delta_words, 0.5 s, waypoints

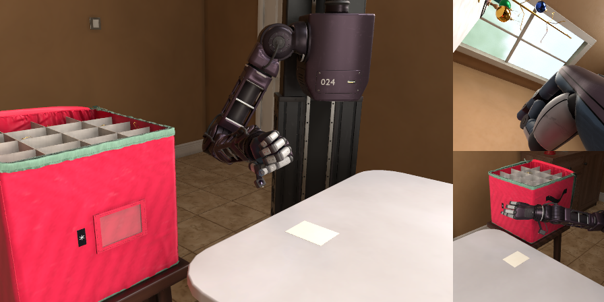R 59 218 641, -46 10 -88, 81 -36 -47, 0, tips 18 37 68, 15 41 105, 5 37 63, -8 34 55, -18 33 50. Camera 1110, 0 28 96, 100 0 0

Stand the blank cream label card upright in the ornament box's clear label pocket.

R right 70 down 93 away 37 tipaway 26 cw 3 tipright 71t500500500i500500500m500500501r500500501l500500501
